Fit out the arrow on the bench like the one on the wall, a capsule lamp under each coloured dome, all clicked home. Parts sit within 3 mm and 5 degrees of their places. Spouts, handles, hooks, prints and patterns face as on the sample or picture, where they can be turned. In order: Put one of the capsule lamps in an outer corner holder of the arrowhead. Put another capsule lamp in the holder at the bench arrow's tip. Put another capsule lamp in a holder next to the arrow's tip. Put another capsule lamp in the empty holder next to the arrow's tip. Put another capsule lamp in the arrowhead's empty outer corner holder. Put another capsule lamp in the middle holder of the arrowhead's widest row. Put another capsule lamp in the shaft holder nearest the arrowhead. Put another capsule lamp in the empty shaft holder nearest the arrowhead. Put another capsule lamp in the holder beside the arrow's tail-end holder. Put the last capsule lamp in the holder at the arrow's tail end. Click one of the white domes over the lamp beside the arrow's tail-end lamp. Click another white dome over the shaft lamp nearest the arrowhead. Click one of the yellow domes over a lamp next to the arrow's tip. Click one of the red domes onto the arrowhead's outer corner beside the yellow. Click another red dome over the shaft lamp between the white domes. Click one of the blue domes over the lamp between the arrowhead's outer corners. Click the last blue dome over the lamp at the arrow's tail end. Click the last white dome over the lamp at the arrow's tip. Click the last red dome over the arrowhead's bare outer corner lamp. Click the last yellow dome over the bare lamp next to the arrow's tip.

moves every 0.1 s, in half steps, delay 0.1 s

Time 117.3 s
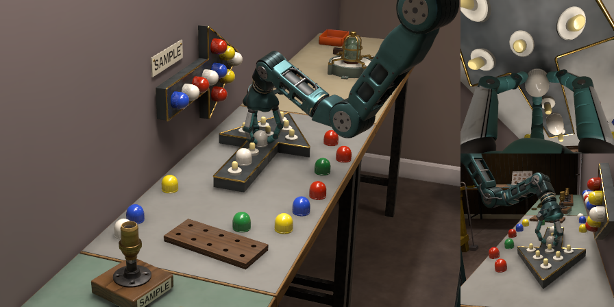C523 R519705750500600500533500406038t500472651i524514651m478513651e573666691

R500486497t500499500m499501500
R500474497t500498500i501501500m499501500
R500456500500498500500t500491500i508505500m491505500
R501448492500494500500t500490501i509505501m490506501
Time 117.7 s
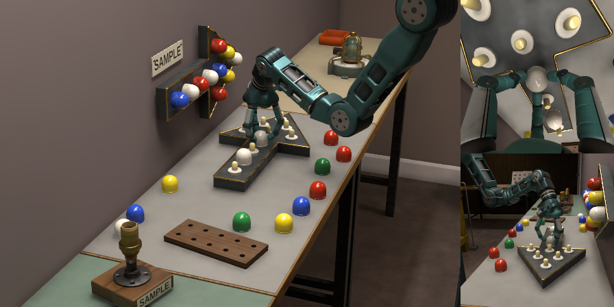C523 R519701749500600500533500406041t500470651i525514651m476514651e572666692

R505460458500492500500t500493501
R509480420500490500500
R512492399500488500500
R512498390499488499500
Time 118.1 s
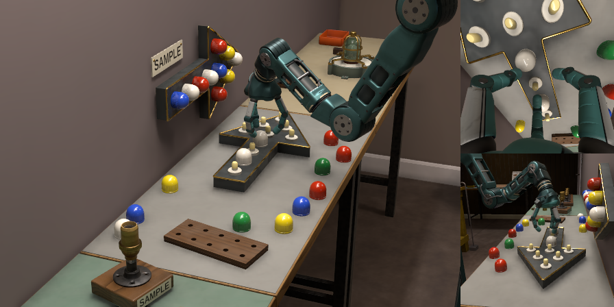C523 R521694735499600501540501409060t500462652i533519652m467519652e575669685

R512502390499488499500
R512504393499488499500
R512506393499488499500
R512506390499488499500
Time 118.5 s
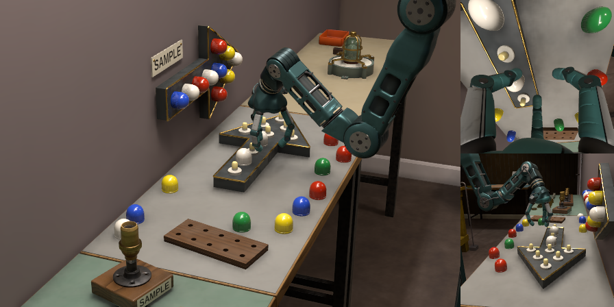C523 R523694711500600501548501413060t500462652i533519652m467519652e582674674

R511506392497488500500
R511508392499488501500
R512508393500488500500
R512508393499488499500
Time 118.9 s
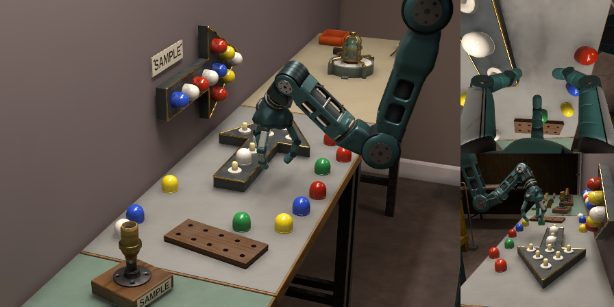C523 R526696688500600501556501417060t500462652i533519652m467519652e589676666

R511510392497488500500
R511512392497490500500
R512512393499490499500
R512512396499488499500
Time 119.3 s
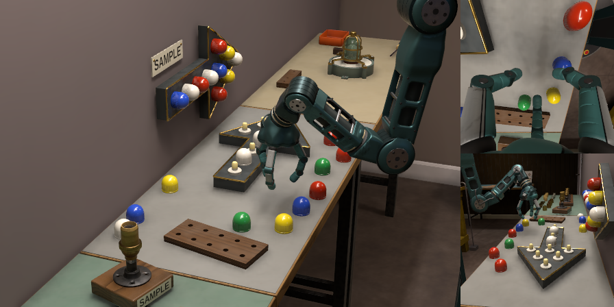C523 R528698664500600501563501422060t500462652i533519652m467519652e593677661

R511514404499488499500
R508514418497490500500
R505516439497494500500
R502514460499496501500
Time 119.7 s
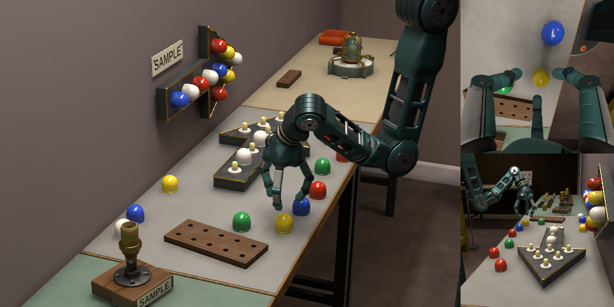C523 R530701646500600501568500427060t500462652i533519652m467519652e593676658

R501510480
R500506494499498499500
hold
hold
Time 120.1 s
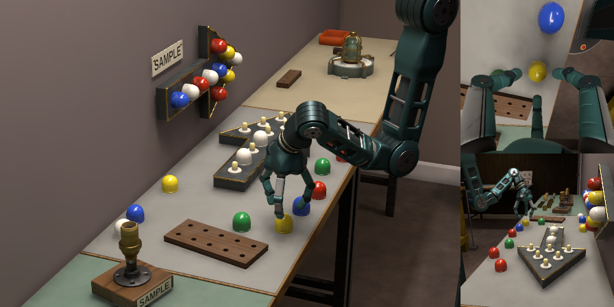C523 R530703644500600500569500428060t500462652i533519652m467519652e594676658

hold
R500518503t500505500i496498500m504498500
R501534504
R503542503i496498500
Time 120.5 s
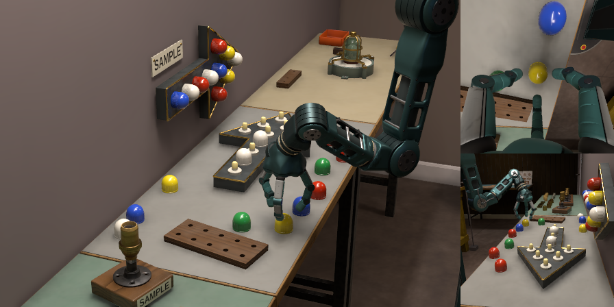C523 R530705644500600500569500428056t500464652i532518652m468518652e594677658

R501538501t500505500i496498500m504498500
R499528499i496498500m504498500
R499518499t500505500i496498500
R500510500t500505500i496498500m504498500
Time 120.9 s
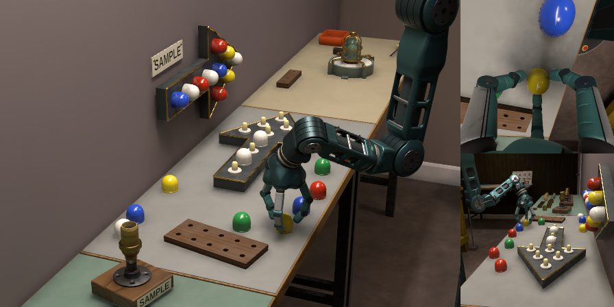C523 R530712644500600500569500428046t500470652i527516652m473516652e597677660

Ri496498500m504498500
Rt500505500i496498500
Rt500505500i501500500m499500500
Rt500511495i485491493m515492493
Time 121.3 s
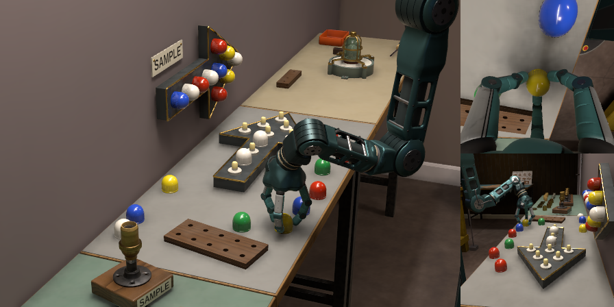C523 R530713644500600500569500428039t500475653i525514653m475515653e598677660

R500498500t500523488i470483482m530483482
R500490500t500531481i460477470m540477471
R501478501500502500500i461478471
R502470517500506500500t500529483
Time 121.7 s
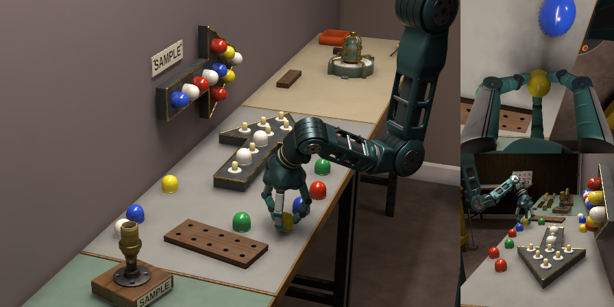C523 R530712644500600500569500428034t500478651i523513651m477513651e597677660

R502466536500510500500t500528484m538479473
R503466561500516500500
R503468582500522500500
R507474598500526500500
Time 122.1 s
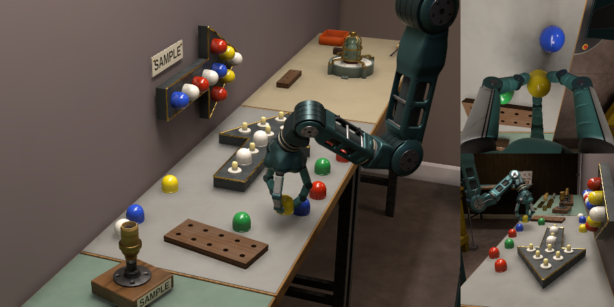C523 R531703657500600500560500420034t500478651i523513651m477513651e597677661

R506476604501526499500
R506478607501526499500
R505480608503526500500
R506482609503526500500
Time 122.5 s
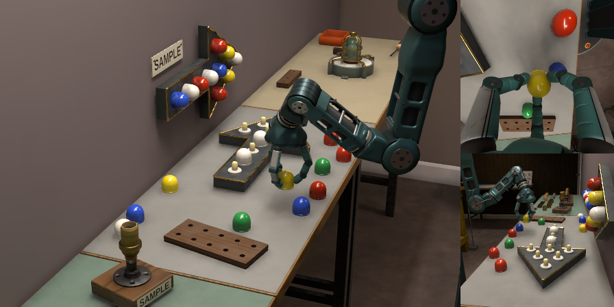C523 R533699680500600499543499410034t500478651i523513651m477513651e595677664

R506482609503526500500i461479472m538479473
R506484609501526501500i461479472m538479473
R506486609500526500500i461479471m539479473
R503486609501526499500i461479471m539480473
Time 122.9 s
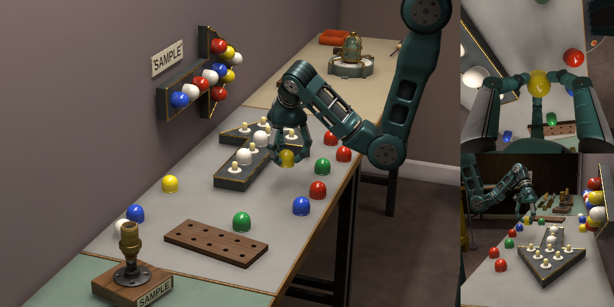C523 R534695703500600499525499403034t500478651i523513651m477513651e589676669

R503488609503526500500i461479471m539480473
R506490609503526500500i461479471m539480473
R506490609501526499500i460479471m539480473
R506490609501526499500i460479471m539480473
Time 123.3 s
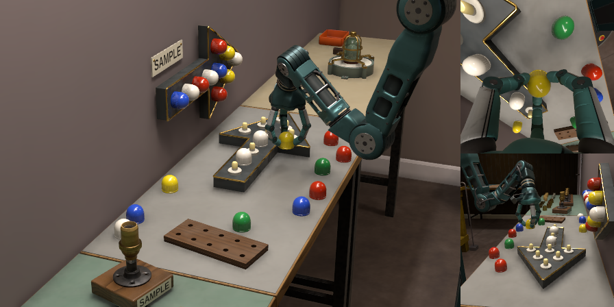C523 R536693724500600499508499400034t500478651i523513651m477513651e584674676

R506492609503526500500i460479471m539480473
R505492611503526500500i460479471m539480473
R505494608503526500500i460479471m539480473
R505496608503526500500i460480471m539480473
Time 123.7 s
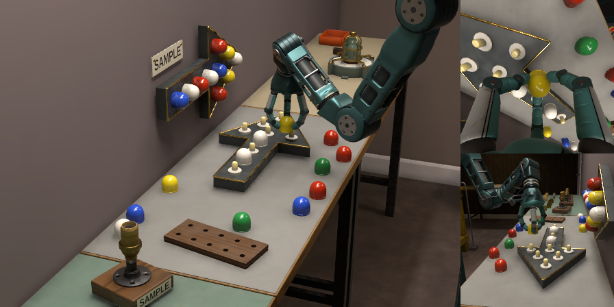C523 R537691751500600499486500401034t500478651i523513651m477513651e575667693

R506500607501526501500i460480471m539480473
R505504597501524501500i460480471m539481473
R503508582501520499500i460480471m539481473
R502514560501516499500i460480471m539481473
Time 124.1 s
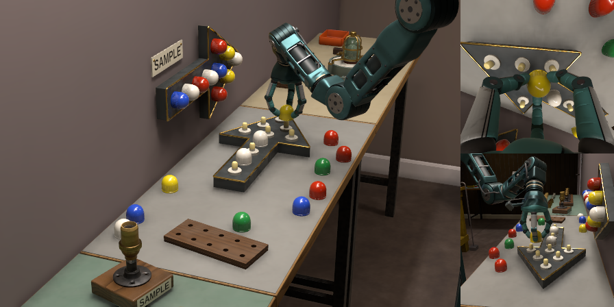C523 R539692770500600499470499405034t500478651i523513651m477513651e572660704

R501516537503510500500i460480471m539481473
R499512517i460480471m539481473
R501508504501502501500i460480471m539481473
Ri460480471m539481473
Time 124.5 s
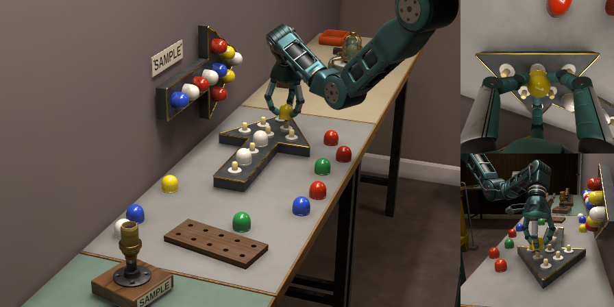C523 R539695777500600500464500407034t500478651i523513651m477513651e571655710

Ri460480471m540481473
Ri460480471m540481473
Ri460480471m540481473
R499502499i460480471m540481473
R500512500i460480471m540481473
R501522501i459480471m540482473
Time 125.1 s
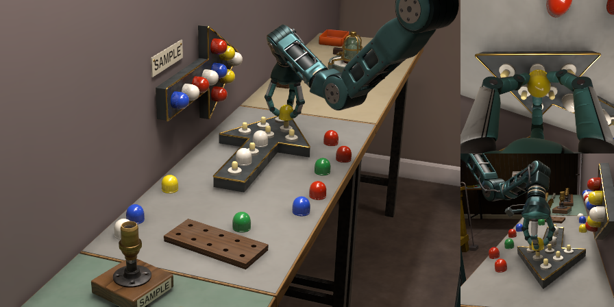C523 R539695777500600500464500407034t500478651i523513651m477513651e571656710

R503528503i459480471m540482473
R501528501t500527484i459480470m540482472
R500524500i459481470m540482472
R499520499i459481470m540482472
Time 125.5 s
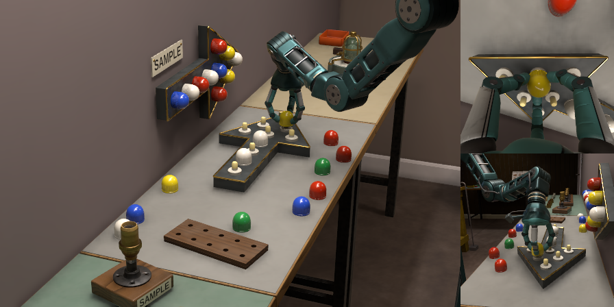C523 R539701777500600500464500407034t500478651i523513651m477513651e571657709

R499518499t500527485i459481471m540482473
R500520500i459481471m540482473
R501522499i459481470m540482472
R502528496i459481471m540482472
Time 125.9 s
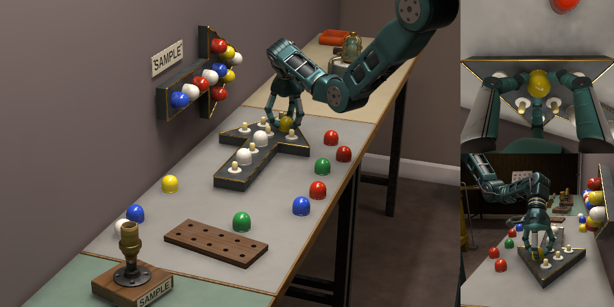C523 R539705778500600500464500407034t500478651i523513651m477513651e572657708

R503536495i460481472m540482472
R503540492t500529483i462478473m537478473
R503542492
hold
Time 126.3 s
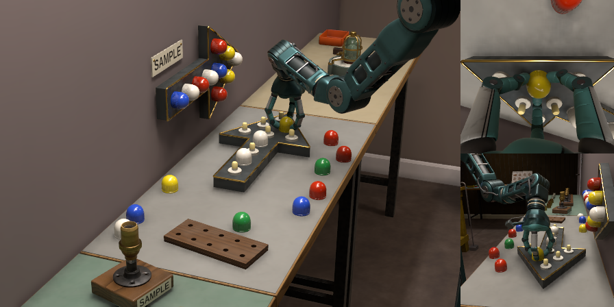C523 R539705778499600502464502407033t500478650i523513650m477513650e572657708

hold
R502524496t500515493i479488490m521488490
R499510499t500500501i499500500m501500500
R499504499t500499500i500500501m500500501
R499498499t500499500i501500500m499500500
